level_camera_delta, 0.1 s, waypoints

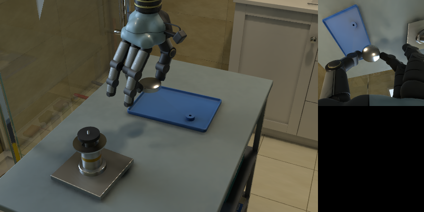R -24 487 828, 0 100 0, -70 0 -71, 49, tips 0 -38 176, 30 94 176, 0 35 178, -30 95 176. Camera 1462, 0 57 82, 100 0 0

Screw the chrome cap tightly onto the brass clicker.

R492493488500480500486t500510498i500500500m500485497r500501500
